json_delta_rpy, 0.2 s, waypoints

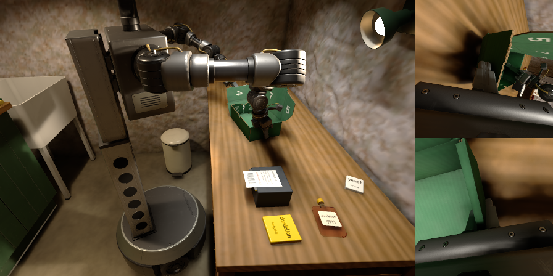R 543 -222 22, 33 -2 -94, -13 -99 -3, 9. L 586 106 113, 27 -70 -67, -8 -70 70, 0. Base. Camera -48 -907 598, 32 76 -56, 91 -40 -2

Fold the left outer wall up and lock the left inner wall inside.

{"right": {"position": {"x": 1.4, "y": 1.6, "z": -1.1}, "rotation": {"roll": -1.4, "pitch": -0.7, "yaw": 0.1}, "grip": 0.04}, "left": {"position": {"x": -2.4, "y": -25.7, "z": 8.8}, "rotation": {"roll": 0.0, "pitch": 0.0, "yaw": -0.1}, "grip": 0.22}}
